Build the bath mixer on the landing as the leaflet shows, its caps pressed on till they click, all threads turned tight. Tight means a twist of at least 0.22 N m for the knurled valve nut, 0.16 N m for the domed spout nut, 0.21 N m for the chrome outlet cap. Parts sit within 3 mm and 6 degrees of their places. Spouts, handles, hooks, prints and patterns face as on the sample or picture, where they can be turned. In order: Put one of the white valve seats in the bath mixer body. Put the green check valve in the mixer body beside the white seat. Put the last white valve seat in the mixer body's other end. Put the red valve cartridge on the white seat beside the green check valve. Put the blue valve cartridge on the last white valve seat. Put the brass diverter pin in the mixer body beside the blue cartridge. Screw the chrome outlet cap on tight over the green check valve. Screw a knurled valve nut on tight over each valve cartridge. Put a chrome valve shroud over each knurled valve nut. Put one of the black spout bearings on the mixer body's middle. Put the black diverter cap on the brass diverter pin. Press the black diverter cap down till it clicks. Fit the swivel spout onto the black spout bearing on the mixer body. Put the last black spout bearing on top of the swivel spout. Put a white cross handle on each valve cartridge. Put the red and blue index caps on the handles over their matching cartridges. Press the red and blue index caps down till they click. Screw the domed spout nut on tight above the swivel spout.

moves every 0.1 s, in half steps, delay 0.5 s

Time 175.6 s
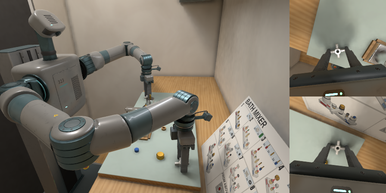C525 R530631377500600500501500400055e456563334 L499631532500600500533500406055e461556608

R420434600500512500500 L507406409500534500500e574432432
R413442611502512502500 L508412395500536500500
R409444616502512502500 L507414389500534500500
R407444618502512502500 L507418385500534500500
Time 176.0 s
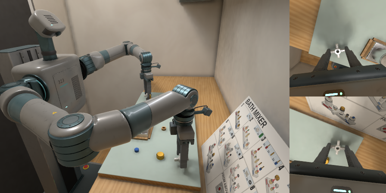C525 R529625379500600500500500400055e456560334 L499626532501600500530499405055e461554608

R405444618500512502500e522458538 L506426381500536500500
R405444618500512502500 L506438381500538500500
R405444618502512502500 L506468397500536500500e561460409
R409448616502512502500 L504498419500532500500
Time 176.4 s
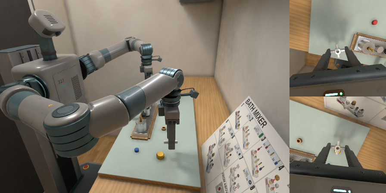C525 R519614392501600499495499400055e456554335 L500612521500600500514500401055e470545600

R418466605502512500500 L501520450498524500500
R430490587500512502500 L499528474
R452512559 L499522490
R473524533
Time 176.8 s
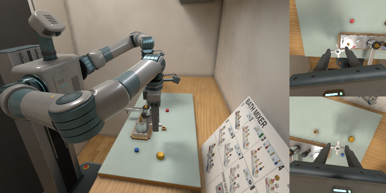C525 R505605410501600499488499401055e459548339 L502600503500600500496500400055e481536586

R487522511502502500500 L500502498500502498500
hold
L498498498
hold
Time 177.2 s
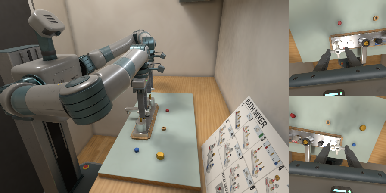C525 R493600426501600499482500402055e463542347 L503601493500600500481500402055e487534577

hold
hold
hold
hold
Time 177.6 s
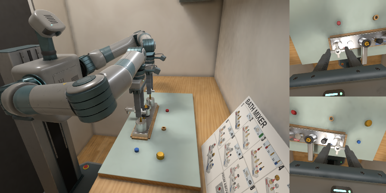C525 R490603430500600500480500402055e464543350 L503603493500600499480499402055e488534577

R500506498 L496506498502500502500
R500512498 L496514500
R500520498500502500500 L496520500
R500524498 L498524500
R500532500 L498530498
R498538500500500500500 L498538498
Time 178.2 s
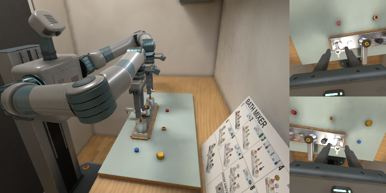C525 R490603430500600500480500402055e464543349 L503603493501600499480500402055e488534577

R498542500 L498542498
R498548498 L498548500
R498552498 L498552500
R498548498 L498546500
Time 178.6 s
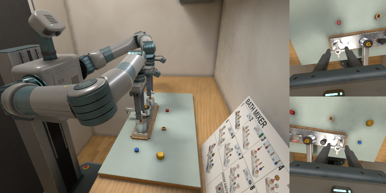C525 R490606430500600500479500402055e465545349 L503606493499600500480500402055e488536576

R498536498 L498534500
hold
hold
hold
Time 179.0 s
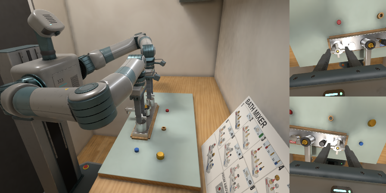C525 R490611430501600500479500402055e465548349 L503611493500600500480500402055e489538576

R498510498e500500502 L498510500
R498502498 L498500500e498494500
R498500498 L498498500
R498500498500500500510 L496498500500500500510
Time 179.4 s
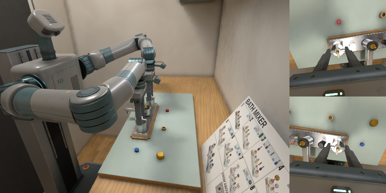C525 R490613430500600500479500402055e466550349 L503613493500600500480500402055e490540576

R498500498500500500509 L496498500500500500509
hold
L496494498
R496494498 L496494498
R496486498 L498486498
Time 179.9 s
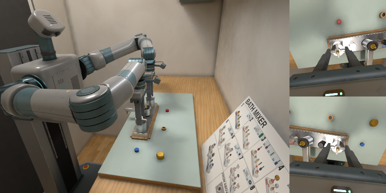C525 R490613430500600500479500402055e465550349 L503613493500600500480500402055e490540576

R498470498 L500472498
R498440498500502500500 L500444498500498500500
R497418492500506500500 L504422496500496500500
R490424459500514500500 L531426485500490500500
